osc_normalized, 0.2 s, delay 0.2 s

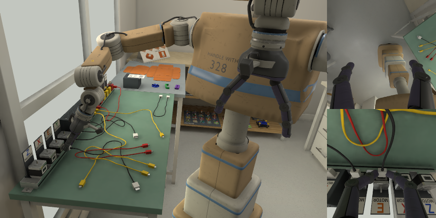R 474 -450 56, 28 -36 -89, 80 59 1, 14, tips 0 -14 145, 0 17 146. L 377 162 363, 0 0 -100, 0 -100 0, 126, tips 0 75 146, 0 -74 147. Base. Camera 850 303 583, -71 -57 -42, -64 77 5

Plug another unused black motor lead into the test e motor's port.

[0.016, -0.029, -0.001, 0.000, 0.000, 0.000, 1.00, 0.000, 0.039, -0.038, 0.000, -0.051, -0.064, -0.001, 0.004, 0.000, 0.000, 0.000, 0.000, -1.00, 0.000, 0.000, 0.000, 0.000, 0.000, 0.000, 0.000, 0.000, 0.000]
